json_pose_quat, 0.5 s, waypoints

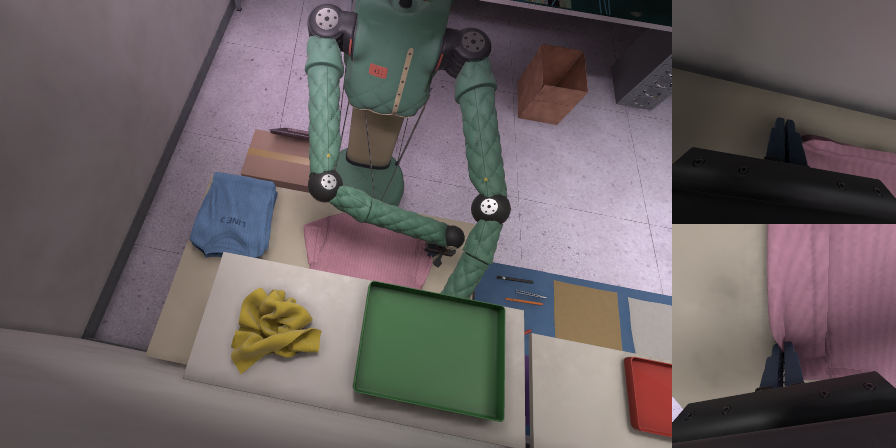R 637 316 15, 0 -8 -100, 0 -100 8, 4. L 1169 283 25, 71 -1 -71, 0 -100 1, 2. Camera 1159 -45 1434, -38 -4 -93, -18 98 4
{"right": {"position": [0.637, 0.316, 0.015], "rotation": [0.039, 0.999, -0.002, 0.001], "gripper": 0.004}, "left": {"position": [1.169, 0.283, 0.025], "rotation": [0.004, 0.924, 0.000, 0.381], "gripper": 0.002}}

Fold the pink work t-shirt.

{"right": {"position": [0.638, 0.314, 0.020], "rotation": [0.027, 1.000, -0.002, -0.001], "gripper": 0.000}, "left": {"position": [1.170, 0.283, 0.029], "rotation": [0.001, 0.923, -0.002, 0.385], "gripper": 0.000}}
